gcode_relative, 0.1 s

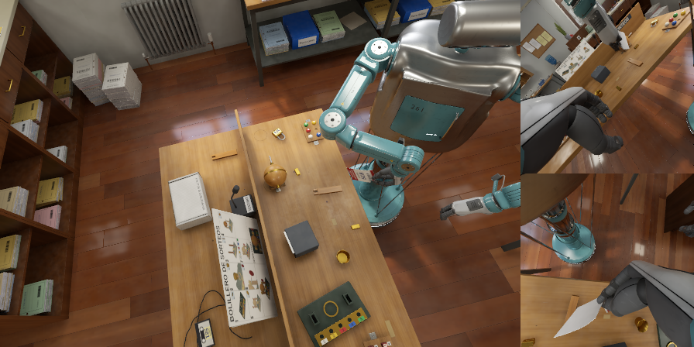R 350 -99 236, 0 -71 -71, 0 71 -71, 0, tips 11 45 122, 20 44 123, 3 52 124. L 395 197 217, 0 0 -100, -47 88 0, 39, tips 15 -20 124, 21 -74 125, 4 -74 125. Base. Camera 949 -235 1311, -38 -25 -89, -38 92 -10

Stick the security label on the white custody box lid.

T2 G91 G1 X0.0 Y0.0 Z0.0 A0.0 B0.0 C0.0 S39.6
M100 (base) -28.4 -15.5 1.5
